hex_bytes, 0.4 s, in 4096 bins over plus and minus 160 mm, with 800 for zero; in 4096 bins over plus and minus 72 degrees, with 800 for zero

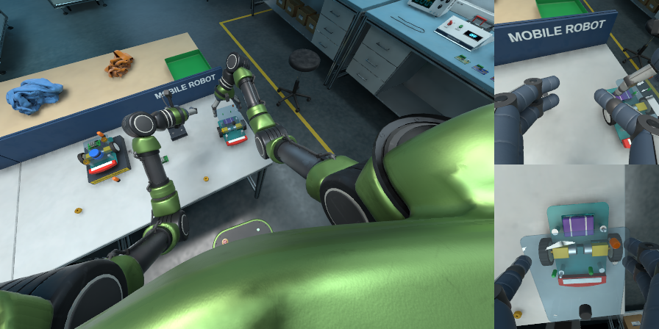R -101 640 606, 0 100 0, 92 0 38, 107, tips 0 -63 146, 12 61 147, -12 62 147. L -263 523 502, -6 58 81, 100 0 7, 40, tips 0 29 145, 12 -28 147, -12 -28 146. Base. Camera 1633, 0 90 43, 100 0 0

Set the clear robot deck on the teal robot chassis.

85C8258C58007FF817448800800800800800800800800800800800800800800800AE6800800800800800800800800800800800800
